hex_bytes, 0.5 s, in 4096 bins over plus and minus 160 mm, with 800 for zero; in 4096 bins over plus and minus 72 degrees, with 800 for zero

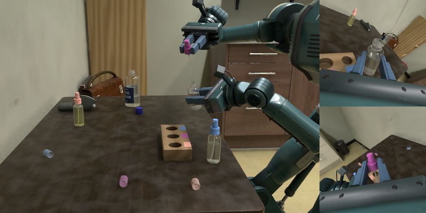R 80 107 908, -48 39 -79, -85 -1 52, 23. L 100 250 931, -72 22 66, 57 -36 74, 32. Base. Camera 1111, 0 29 96, 100 0 0

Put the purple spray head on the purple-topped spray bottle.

70F7B18DC800800800D56800800800800800800CC8800800800
